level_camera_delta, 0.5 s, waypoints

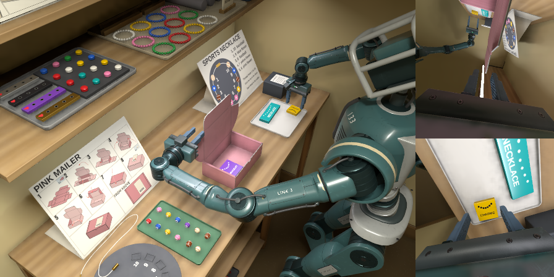R 427 1038 1425, 0 100 -1, -77 1 64, 67. L -34 843 977, 54 -1 84, -84 -1 54, 28. Base. Camera 1098, 0 66 75, 100 0 0

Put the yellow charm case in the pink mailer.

R507540507500497500500 L500500500
